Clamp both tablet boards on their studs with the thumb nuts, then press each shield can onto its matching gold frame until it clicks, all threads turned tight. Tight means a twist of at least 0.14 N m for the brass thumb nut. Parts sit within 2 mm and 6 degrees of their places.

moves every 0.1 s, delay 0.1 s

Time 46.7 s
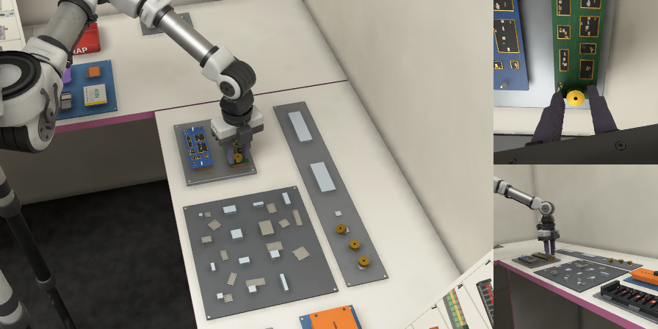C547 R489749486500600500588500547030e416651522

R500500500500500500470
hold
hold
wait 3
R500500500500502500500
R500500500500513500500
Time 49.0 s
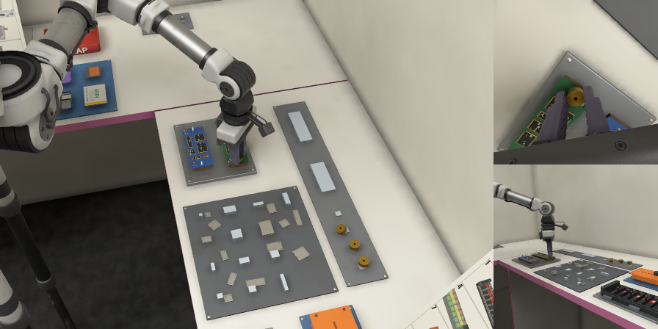C547 R489749486500600500447500415021e413658525

R500499500500558500500
R500499500500558500500
R500499500500558500500
R500499500500558500500
R500499500500558500500
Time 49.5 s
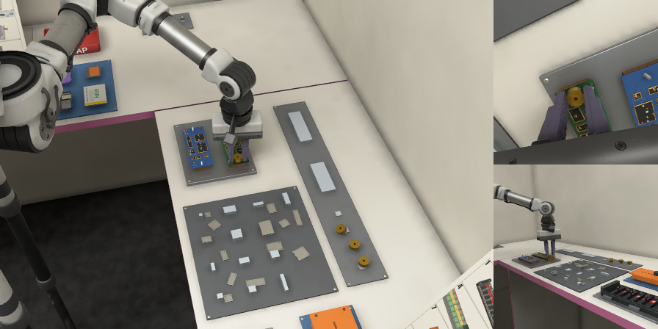C547 R489749486500600500400500504021e413660525

R500499500500558500500
R500499500500558500500
R500499500500558500500
R500499500500558500500
R500499499500554500500
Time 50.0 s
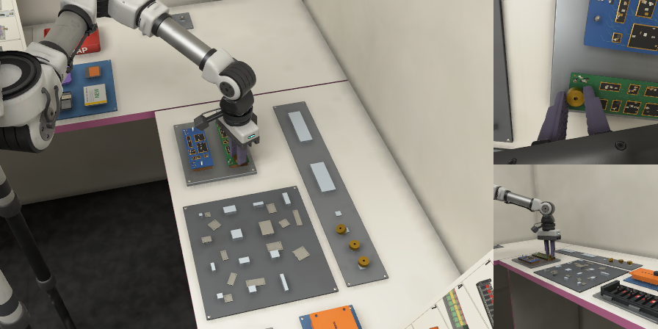C547 R489749486500600500453500588021e413661525

R500499499500535500500
R500499500499514500500
hold
hold
hold
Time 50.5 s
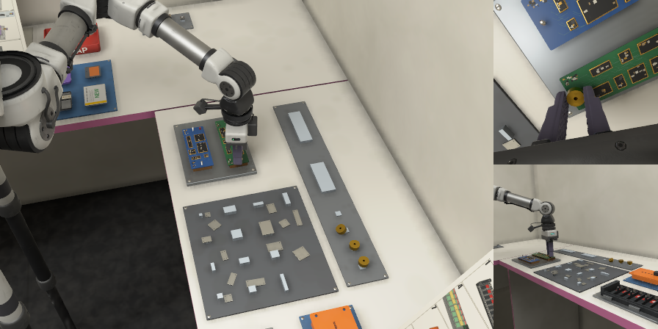C547 R489749486500600500503500600021e412662526

hold
hold
R500498500
hold
hold
R500498500500500500510
R500499500500500500509
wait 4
R500500499500493500500
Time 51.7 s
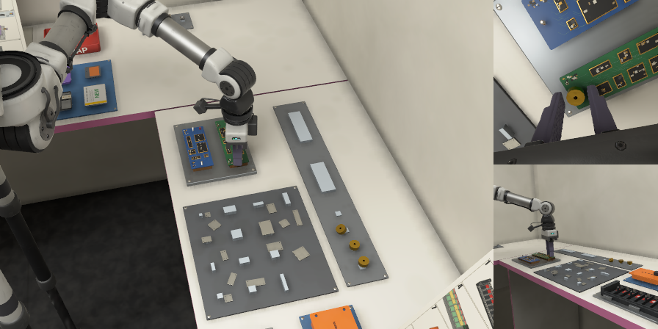C547 R489748486500600500503500600030e412661526

R500500499500482500500
R500500500500467500500e500502500
R500500500500454500500
R500500500500445500500
R499500500500442501500
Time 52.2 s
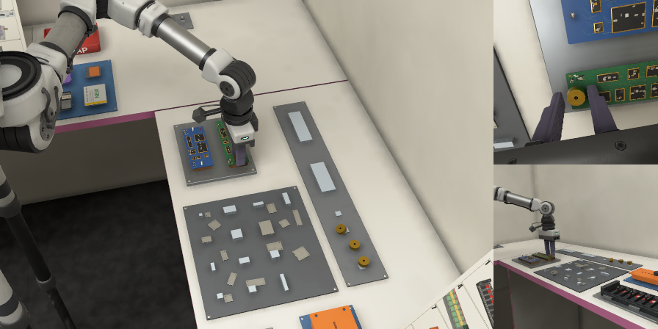C547 R489748486500600500461500592030e412662526

R499500500500442501500
R500500500500442500500
R501500500500442500500
R500500500500442500500
R500500501501442500500
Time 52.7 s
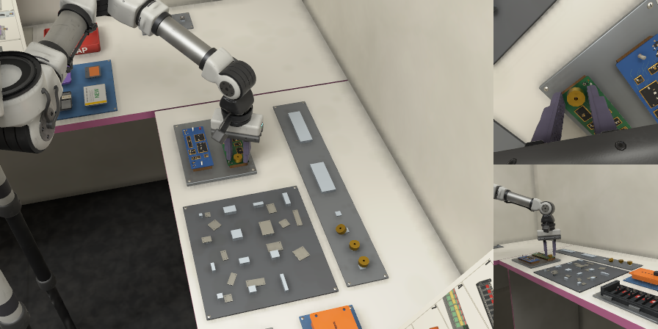C547 R489748485500600500400500502030e413659525

R499500500500442500500e499498500
R500500500500442500500
R500500500500442500500
R500500500500443500500
R500500500500443500500
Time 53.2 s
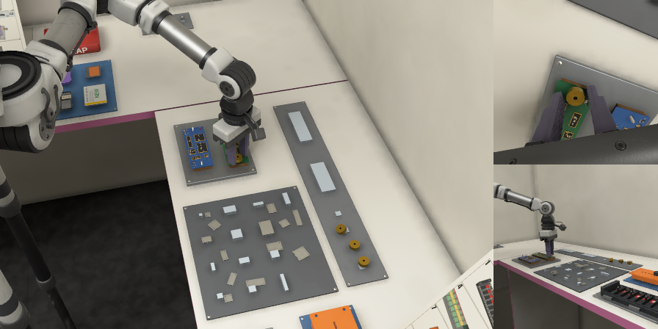C547 R489749486500600500440500420030e414658525

R500500500500442500500
R500500500500442500500
R500500500500442500500e501498499
R500500500500442500500
R500500500500442500500
